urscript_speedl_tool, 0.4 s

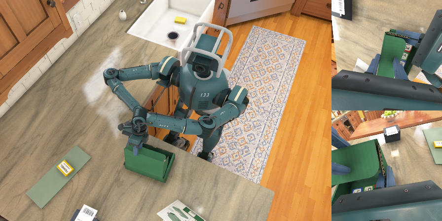R -222 1267 567, -32 47 -82, -93 0 36, 2. L -163 1195 540, -12 94 -31, 34 34 88, 37. Base. Camera 1402, -2 84 54, 100 2 0

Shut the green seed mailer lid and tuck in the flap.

speedl(in_tool([-0.001, 0.001, 0.001, 0.01, 0.01, -0.01]), a=5) # right
rq_move(181) # right
speedl(in_tool([0.000, 0.000, 0.000, 0.00, 0.00, 0.00]), a=5) # left
rq_move(170) # left
set_base([0.000, 0.000, 0.000])
